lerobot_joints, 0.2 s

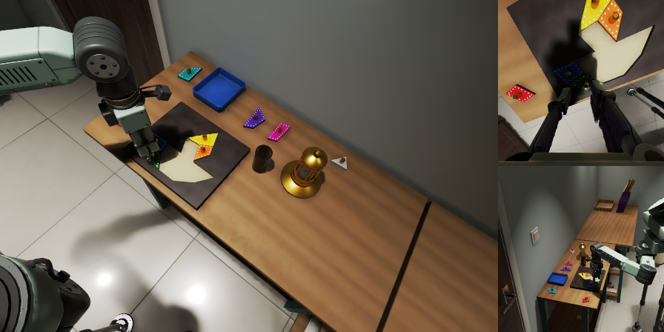R joints -72 107 76 128 68 90 -11, 583 29 80, 1 0 -100, -72 -69 0, 34. Torso joints 558. Base. Camera 304 -237 603, 48 2 -88, 23 -97 10
{"j1.pos": -72.5, "j2.pos": 106.7, "j3.pos": 75.7, "j4.pos": 127.9, "j5.pos": 68.4, "j6.pos": 90.3, "j7.pos": -11.3, "grip.pos": 28, "t1.pos": 557.9, "forward.pos": 0.0, "left.pos": 0.0, "turn_left.pos": 0.0}

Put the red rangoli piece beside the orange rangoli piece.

{"j1.pos": -74.0, "j2.pos": 105.0, "j3.pos": 75.7, "j4.pos": 123.5, "j5.pos": 69.8, "j6.pos": 93.4, "j7.pos": 1.9, "grip.pos": 29, "t1.pos": 557.9, "forward.pos": 0.0, "left.pos": 0.1, "turn_left.pos": 0.0}
